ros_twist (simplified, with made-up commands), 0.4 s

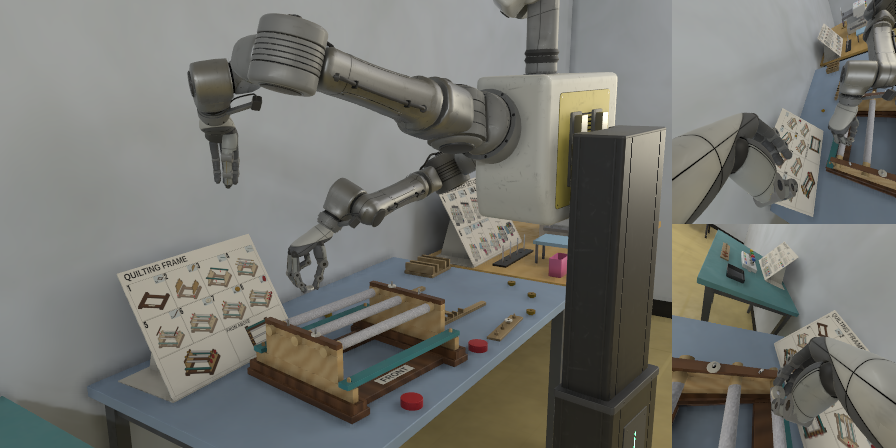R 529 221 244, -1 -1 -100, 50 86 -2, 12, tips 16 34 134, 26 64 136, 7 61 135, -11 46 60. L 534 429 530, 0 0 -100, -76 64 0, 28, tips 15 -28 134, 25 -73 135, 7 -73 135, -11 -73 131. Base. Camera -598 1245 739, 69 -69 -22, -71 -70 -3

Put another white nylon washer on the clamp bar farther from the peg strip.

right_twist: {linear: {x: 0.018, y: 0.138, z: -0.098}, angular: {x: 0.00, y: 0.00, z: 0.00}}
right_gripper: {position: 0.000}
right_thumb: {thumb_x: 0.000, thumb_y: 0.000, thumb_z: 0.000}
right_index: {index_x: 0.000, index_y: 0.000, index_z: 0.000}
right_middle: {middle_x: 0.000, middle_y: 0.000, middle_z: 0.000}
right_ring: {ring_x: 0.000, ring_y: 0.000, ring_z: 0.000}
left_twist: {linear: {x: -0.001, y: 0.001, z: 0.000}, angular: {x: 0.00, y: 0.00, z: 0.00}}
left_gripper: {position: 0.028}
left_thumb: {thumb_x: 0.000, thumb_y: 0.000, thumb_z: 0.000}
left_index: {index_x: 0.000, index_y: 0.000, index_z: 0.000}
left_middle: {middle_x: 0.000, middle_y: 0.000, middle_z: 0.000}
left_ring: {ring_x: 0.000, ring_y: 0.000, ring_z: 0.000}
cmd_vel: {linear: {x: 0.000, y: 0.000}, angular: {z: 0.000}}
